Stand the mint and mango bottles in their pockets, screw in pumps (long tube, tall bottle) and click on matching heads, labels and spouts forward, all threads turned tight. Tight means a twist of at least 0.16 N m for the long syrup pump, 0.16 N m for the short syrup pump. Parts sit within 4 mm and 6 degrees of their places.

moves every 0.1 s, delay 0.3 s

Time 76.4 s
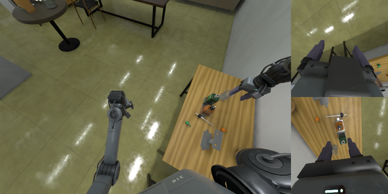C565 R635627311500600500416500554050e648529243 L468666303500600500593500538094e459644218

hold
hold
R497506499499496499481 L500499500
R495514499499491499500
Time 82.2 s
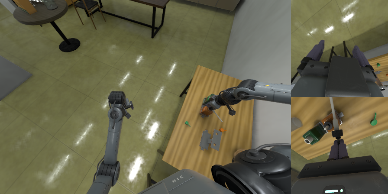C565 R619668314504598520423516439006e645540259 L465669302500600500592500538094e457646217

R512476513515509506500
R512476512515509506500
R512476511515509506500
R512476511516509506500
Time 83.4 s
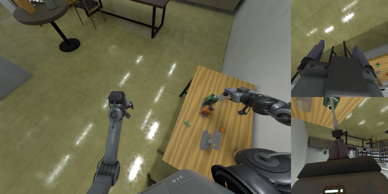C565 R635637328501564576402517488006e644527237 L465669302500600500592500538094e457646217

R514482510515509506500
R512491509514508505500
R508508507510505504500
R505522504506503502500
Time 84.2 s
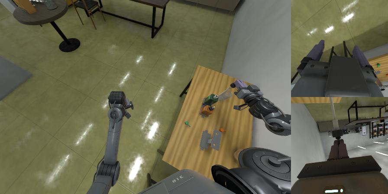C565 R645628336513532594401501513006e650541235 L465669302500600500592500538094e457646217

hold
hold
hold
R500512500
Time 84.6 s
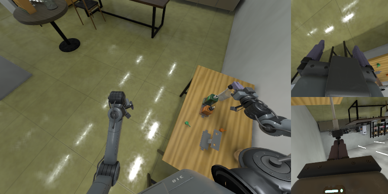C565 R645632336513531594401501514006e651545238 L465669302500600500592500538094e457646217

R500525500
R499533500
R500537500
R500539500
R500539500
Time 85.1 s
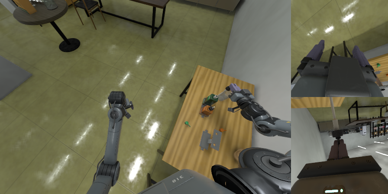C565 R645641336513531594401501514006e652552244 L465669302500600500592500538094e456646217

R500535500
R500529500
R500521499500501501500
R500514499
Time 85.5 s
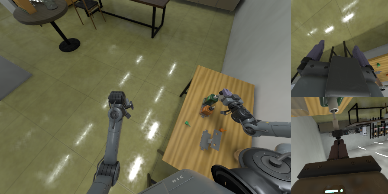C565 R645656336513531594401501513006e651562253 L465669302500600500592500538094e457646217

R500507500500500500500
hold
hold
hold
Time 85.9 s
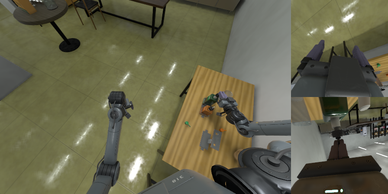C565 R645664336513531594401500514006e649571260 L465669302500600500592500538094e457646217

hold
R500501500
R500503500499500501500
R500506499
R500506500
R500506500
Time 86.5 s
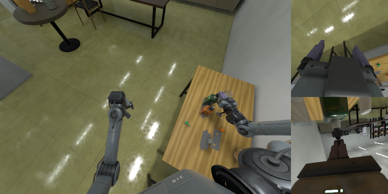C565 R645665336513531594401500514006e649571261 L465669302500600500592500538094e457646217

R500505500
R500503500
hold
hold
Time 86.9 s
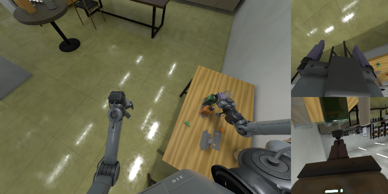C565 R645668335513532594401500514006e648573262 L465669302500600500592500538094e457646217

R500500500500500500536
hold
hold
hold
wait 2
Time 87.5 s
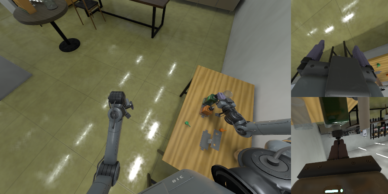C565 R645668335513532594401500514019e648574262 L465669302500600500592500538094e457646217

hold
hold
R500501500497500500500
R500503501492500501500
R501505501487500502500
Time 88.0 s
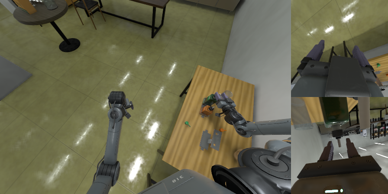C565 R645668335513532594401500514042e648574262 L465669302500600500592500538094e457646217

R501506500484500502500
R500506500483500503500
R499506500482499503500
R499506499482499502500
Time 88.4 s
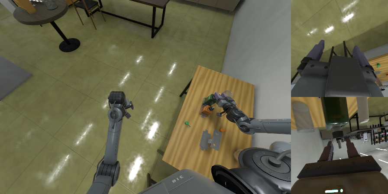C565 R645670336512548587401500514042e651565256 L465669302500600500592500538094e457646217

R500505498482500502500
R500505498482500502500
R500506498482500502500
R500506498482500503500
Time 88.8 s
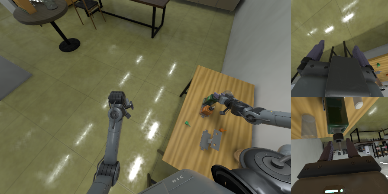C565 R644672336510569572401500514042e652558250 L465669302500600500592500538094e457646217

R500505498482500503500
R500505498482500502500
R500505498482500502500
R500504498482500502500
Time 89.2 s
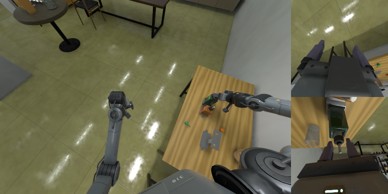C565 R645675335506586551401499514042e651557251 L465669302500600500592500538094e457646217

R500504497482500502500
R500504497482500502500
R500503497482500502500
R500502498484500502500
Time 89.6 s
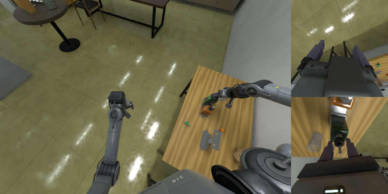C565 R644676334504595530401499514042e650560256 L465669302500600500592500538094e457646217

R500502498487500501500
R500502498491488500500
R499501499496466500500
R500500500499452500500
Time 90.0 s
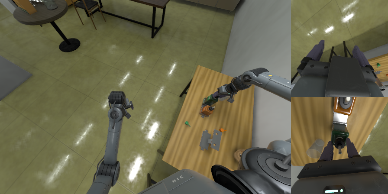C565 R644677333500600504401500514042e646569267 L465669302500600500592500538094e457646217

R501500499500448499500
R500500500500446499500
R500500500500446500500
R500501500500447500500
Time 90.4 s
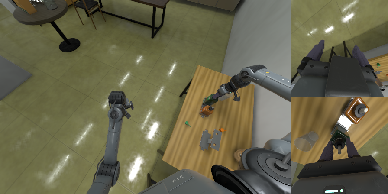C565 R644677333500600500412500453042e645571269 L465669302500600500592500538094e457646217

R501500500500447500500
R500500500500447500500
R500500500500447500500
R500500500500446500500
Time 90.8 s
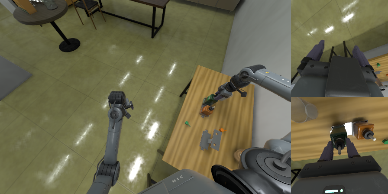C565 R644677333500600500474500404042e645571269 L465669301500600500592500538094e457646217

R500500500500446500500
R500500500500447500500
R500500500500447500500
R500500500500447500500
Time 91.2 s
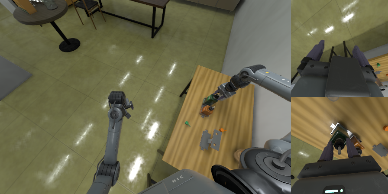C565 R644677333500600500543500410042e645571269 L465669302500600500592500538094e457646217

R500500500500446500500
R500500500500446500500
R500500500500447500500
R500500500500447500500
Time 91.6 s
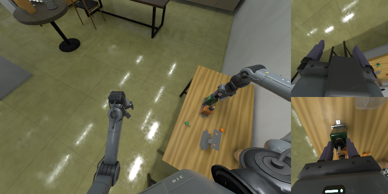C565 R644678333500600500595500468042e645571269 L465669302500600500592500538094e457646217

R500500500500447500500
R500500500500447500479
R500500500500446500500
R500500500500458500500
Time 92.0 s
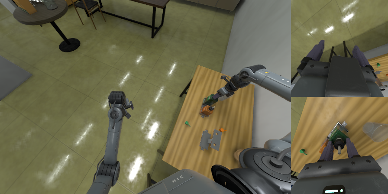C565 R644678333500600500583500555042e645571269 L465669302500600500592500538094e457646217

R500500500500480500500
hold
hold
hold
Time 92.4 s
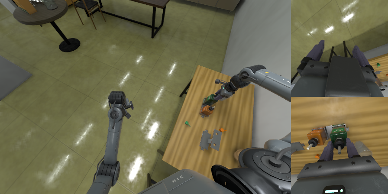C565 R644678333500600500540500592035e645571269 L465669302500600500592500538094e457646217

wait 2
R500500500500522501500
R500500500500544501500
R500500500500552500500
R500500500500552500500
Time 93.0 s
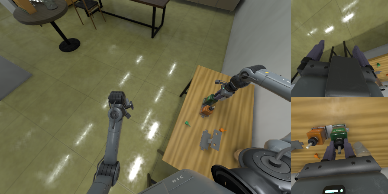C565 R644678333500600500543500590029e645571269 L465669302500600500592500538094e457646217

R500500500500552500500
R500500500500552500500
R500500500500552500500
R500500500500553500500
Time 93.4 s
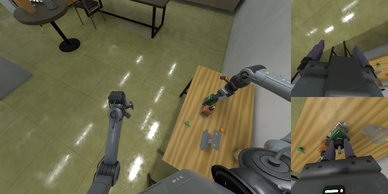C565 R644678333500600500597500525029e645571269 L465669302500600500592500538094e457646217

R501500500500553500500
R501500500500552500500
R501500500500552500500
R501500500500552500500
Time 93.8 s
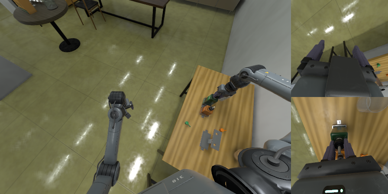C565 R644678333500600500586500449029e645571269 L465669302500600500592500538094e457646217

R501500500500552500500
R501500500500553499500
R500500500500552499500
R500500500500552500500
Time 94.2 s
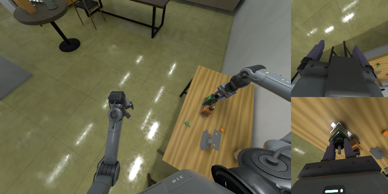C565 R644678333500600500534500406029e645571269 L465669302500600500592500538094e457646217

R500500500500552500500
R500500500500552500500
R500500500500552500500
R500500500500553500500
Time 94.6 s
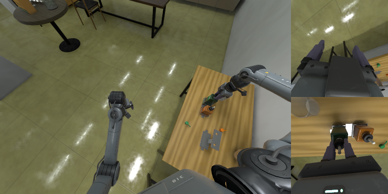C565 R644678333500600500456500410029e645571269 L465669302500600500592500538094e457646217

R500500499500553500500
R500500499500552500500
R500500500500552500500
R500500500500552500500
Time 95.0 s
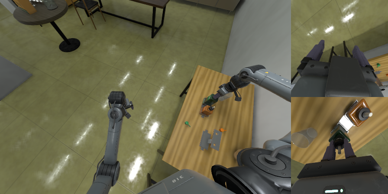C565 R644678333500600500402500478029e645571269 L465669302500600500592500538094e457646217

R500500500499552500500
R500500500499549500510
R500500499500531500500
R500500499
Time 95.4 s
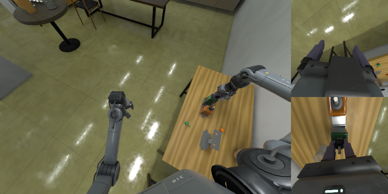C565 R644678333500600500411500545029e645571269 L465669302500600500592500538094e457646217

hold
R500500500500496500500
R500500500500478500500
R500500500500458500500
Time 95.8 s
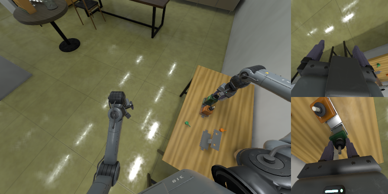C565 R644678333500600500433500574039e645571269 L465669302500600500592500538094e457646217

R500500500500449500500
R500500500500447500500
R500500501500446500500
R500500501500447500500
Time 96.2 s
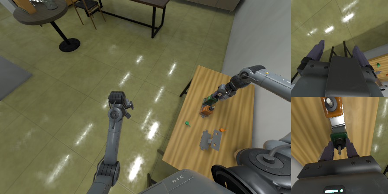C565 R644678333500600500408500540039e645571269 L465669302500600500592500538094e457646217

R500500500500447499500
R500500499500447499500
R500500499500447500500
R500500500500447500500
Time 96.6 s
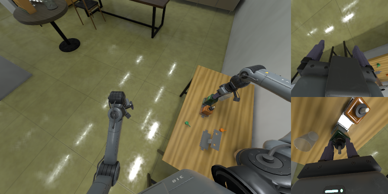C565 R644678333500600500408500461039e645571269 L465669302500600500592500538094e457646217

R500500500500447500500
R500500500500447500500
R500500500500447500500
R500500501500447500500
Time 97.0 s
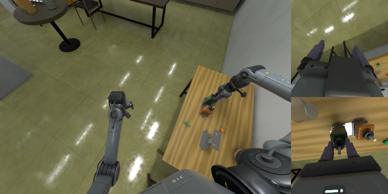C565 R644678333500600500464500407039e645571269 L465669302500600500592500538094e457646217

R500500500500447500500
R500500500500447500500
R500500500500447500500
R500500500500447500500
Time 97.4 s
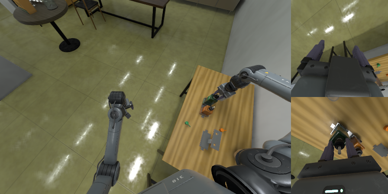C565 R644678333500600500542500409039e645571269 L465669302500600500592500538094e457646217

R500500500500447500500
R500500500500447500500
R500500500500447500500
R500500500500446500500
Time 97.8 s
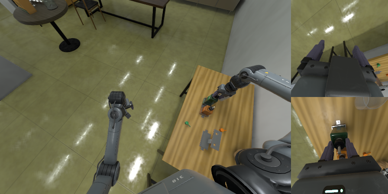C565 R644678333500600500597500477039e645571269 L465669302500600500592500538094e457646217

R500500500500447500500
R500500500500447500482
R500500500500447500500
R500500500500450500500
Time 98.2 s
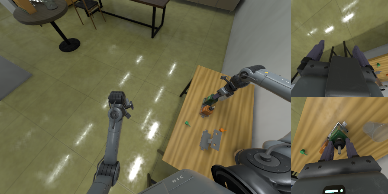C565 R644678333500600500584500555039e645571269 L465669302500600500592500538094e457646217

R500500500500469500500
R500500500500489500500
hold
hold
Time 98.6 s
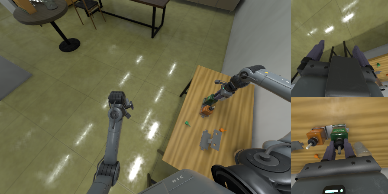C565 R644678333500600500532500595029e645571269 L465669302500600500592500538094e457646217

R500500500500500500490
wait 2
R500500500500523500500
R500500500500545500500
R500500500500552500500
R500500500500553500500
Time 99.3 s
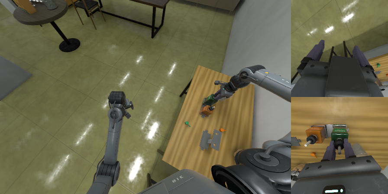C565 R644678333500600500543500590029e645571269 L465669302500600500592500538094e457646217

R500500500500553500500
R500500500500553500500
R500500500500553500500
R500500500500553500500
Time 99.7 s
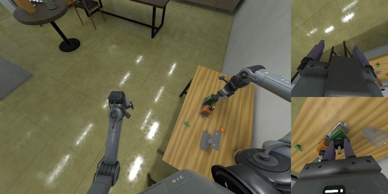C565 R644678333500600500595500532029e645571269 L465669302500600500592500538094e457646217

R500500500500553500500
R500500500500554500500
R500500500500554500500
R500500500500553500500
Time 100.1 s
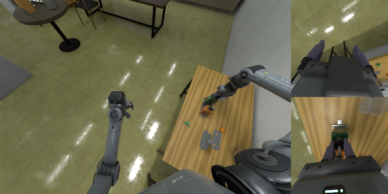C565 R644678333500600500593500463029e645571269 L465669302500600500592500538094e457646217

R500500500500553500500
R500500500500553500500
R500500500500553500500
R500500500500553500500
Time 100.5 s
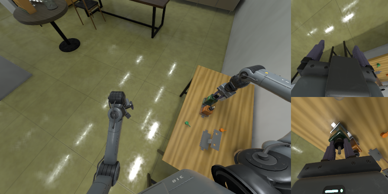C565 R644678333500600500538500407029e645571269 L465669302500600500592500538094e457646217

R500500500500554500500
R500500500500554500500
R500500500500553500500
R500500500500553500500
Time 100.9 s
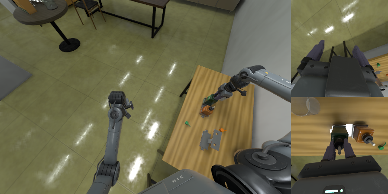C565 R644678333500600500450500413029e645571269 L465669302500600500592500538094e457646217

R500500500500553500500
R500500500500553500500
R500500500500553500500
R500500500500554500500
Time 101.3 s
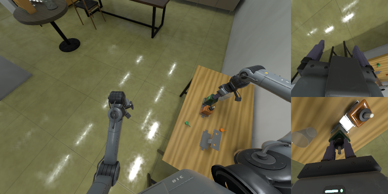C565 R644679333500600500406500466029e645571269 L465669302500600500592500538094e457646217

R500500500500553500500
R500500500500549500510
R500500500500531500500
hold
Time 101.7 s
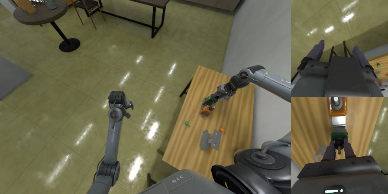C565 R644679333500600500415500553029e645572269 L465669302500600500592500538094e457646217

R500500500500502500500
hold
hold
R500500500500496500500
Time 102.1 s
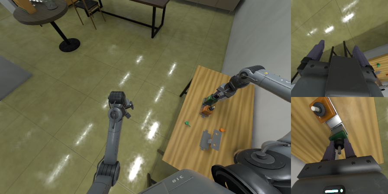C565 R644679333500600500433500574039e645572269 L465669302500600500592500538094e457646217

R500500500500477500500
R500500500500457500500
R500500500500449500500
R500500500500447500500
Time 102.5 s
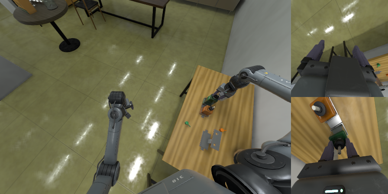C565 R644679333500600500428500570039e645572269 L465669302500600500592500538094e457646217

R500500500500447500500
R500499500500447500500
R500500500500447500500
R500500500500447500500
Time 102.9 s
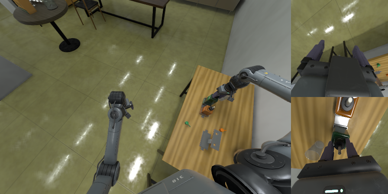C565 R644679333500600500400500490039e645572269 L465669302500600500592500538094e457646217

R500500500500447500500
R500500500500447500500
R500500499500447500500
R500500499500447499500
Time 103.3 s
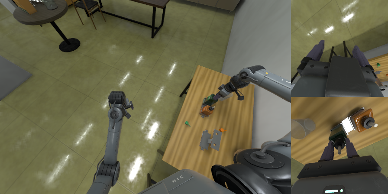C565 R644679333500600500430500428039e645572269 L465669302500600500592500538094e457646217

R500500500500447499500
R500500500500447500500
R500500500500447500500
R500500500500447500500
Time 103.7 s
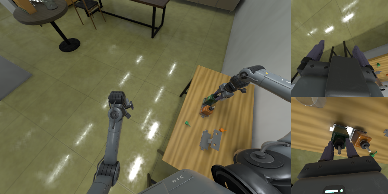C565 R644679333500600500513500401039e645572269 L465669302500600500592500538094e457646217

R500500501500447500500
R500500501500447500500
R500500500500447500500
R500500500500446500500
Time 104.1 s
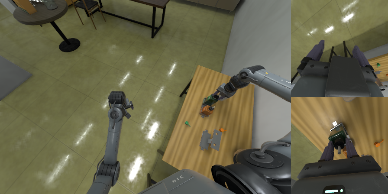C565 R644679333500600500574500433039e645571269 L465669302500600500592500538094e457646217

R500500500500446500500
R500500500500447500500
R500500500500447500500
R500500500500447500482
